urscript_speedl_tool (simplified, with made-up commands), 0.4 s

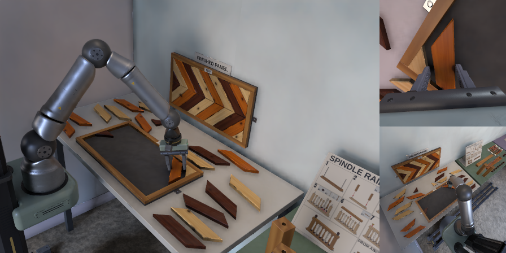R 1 862 1199, 15 99 -1, -99 15 6, 53. Base. Camera 888, 3 49 87, 100 -6 0

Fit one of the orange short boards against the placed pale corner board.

speedl(in_tool([0.007, -0.039, 0.004, 0.05, 0.00, 0.00]), a=5)
rq_move(132)
set_base([0.000, 0.000, 0.000])
